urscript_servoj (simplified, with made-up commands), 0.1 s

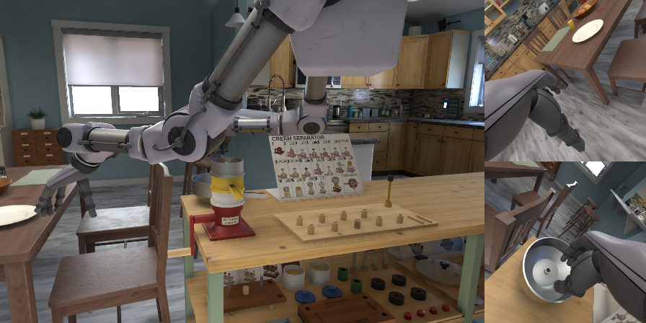R joints -4 41 93 8 -73 68, 428 -593 980, -1 1 -100, 50 -87 -1, 40, tips 15 19 125, 23 74 126, 5 74 125, -11 40 66, -27 37 59. L joints 34 -19 55 157 54 -167, 641 -27 946, 0 0 -100, -100 0 0, 96, tips 15 12 123, 26 -105 124, 5 -106 125, -16 -106 122, -40 -102 103. Torso joints 611. Base. Camera 26 686 1241, 22 -96 -19, -97 -23 0
right: servoj([-0.0613, 0.7155, 1.6178, 0.1314, -1.2709, 1.1803])
right: rq_move(149)
right: set_thumb([0.015, 0.019, 0.125])
right: set_index([0.023, 0.074, 0.126])
right: set_middle([0.005, 0.074, 0.125])
right: set_ring([-0.011, 0.040, 0.066])
right: set_little([-0.027, 0.037, 0.059])
left: servoj([0.5862, -0.3247, 0.9595, 2.7343, 0.9363, -2.9115])
left: rq_move(0)
left: set_thumb([0.015, 0.012, 0.123])
left: set_index([0.026, -0.105, 0.124])
left: set_middle([0.005, -0.106, 0.125])
left: set_ring([-0.016, -0.106, 0.122])
left: set_little([-0.040, -0.102, 0.103])
set_torso([0.611])
set_base([0.000, 0.000, 0.0000])

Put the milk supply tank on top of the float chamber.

right: servoj([0.0569, 0.6640, 1.3540, 0.1015, -1.0993, 1.0866])
right: rq_move(150)
right: set_ring([-0.012, 0.040, 0.065])
left: servoj([0.5867, -0.3241, 0.9590, 2.7358, 0.9376, -2.9121])
